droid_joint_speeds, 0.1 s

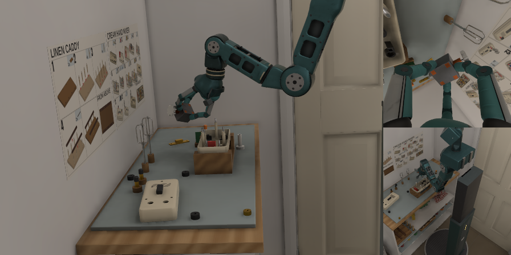R joints 15 14 108 -2 -112 4, 546 -143 175, 71 -28 -65, 61 -20 76, 44, tips 0 -33 151, 21 12 150, -29 17 151. Torso joints 838. Base. Camera 309 1444 527, 13 -96 -25, -99 -12 -8

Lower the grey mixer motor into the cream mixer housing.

[0.00, -0.11, 0.26, 0.58, 0.01, 1.37, 0.80, 0.000, 0.000, 0.000, 0.000, 0.000, 0.000, 0.000, 0.000, 0.000, 0.000, 0.000, 0.000, 0.00]
